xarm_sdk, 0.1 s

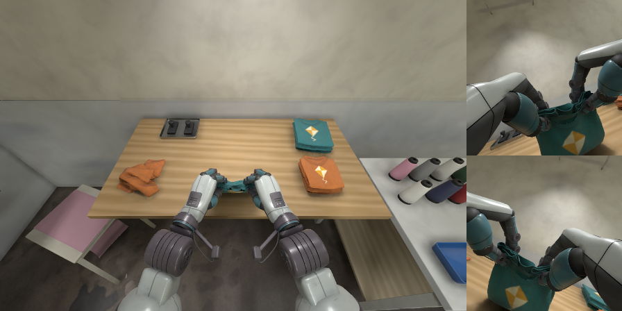R 523 -57 156, 66 34 -67, 69 6 72, 0, tips 22 47 154, 32 66 155, 6 68 155. L 525 43 158, 67 -34 -66, -69 5 -72, 1, tips 21 -45 154, 32 -66 155, 6 -67 156. Base. Head 0 48. Camera 189 0 672, 67 0 -74, 0 -100 0
right.set_servo_cartesian([523.2, -56.7, 155.7, 133.1, -11.1, 106.6])
right.set_gripper_position(0)
right.move_thumb(21.7, 46.7, 154.1)
right.move_index(32.3, 66.2, 155.1)
right.move_middle(5.8, 67.7, 155.3)
left.set_servo_cartesian([524.6, 42.5, 158.2, -132.4, -11.5, -106.7])
left.set_gripper_position(6)
left.move_thumb(20.6, -45.3, 154.1)
left.move_index(31.7, -65.8, 155.0)
left.move_middle(6.3, -67.3, 155.9)
base.move(0.0, 0.0, 0.0)
head.move(0.0, 48.0)

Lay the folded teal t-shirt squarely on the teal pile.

right.set_servo_cartesian([545.8, -58.8, 174.4, 139.1, -12.3, 105.4])
right.move_thumb(25.3, 78.4, 141.2)
right.move_index(29.1, 48.0, 147.1)
right.move_middle(6.7, 56.8, 150.1)
left.set_servo_cartesian([546.3, 40.5, 175.9, -138.3, -13.1, -105.4])
left.set_gripper_position(0)
left.move_thumb(25.0, -77.3, 140.7)
left.move_index(29.2, -46.7, 145.8)
left.move_middle(6.8, -54.5, 149.3)
base.move(-0.1, 0.0, 0.0)
